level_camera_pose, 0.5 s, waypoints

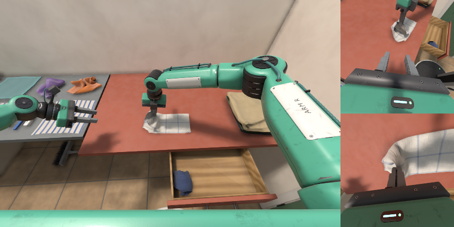R -86 538 479, -11 99 0, 99 11 2, 2. L -330 450 385, 76 57 32, 39 0 -92, 41. Base. Head 0 48. Camera 1443, 0 75 67, 100 0 0
R479635370489599500599511502002 L418612346576557532539500408041 B500500500 E500500

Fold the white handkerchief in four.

R491630370473596499596527502000
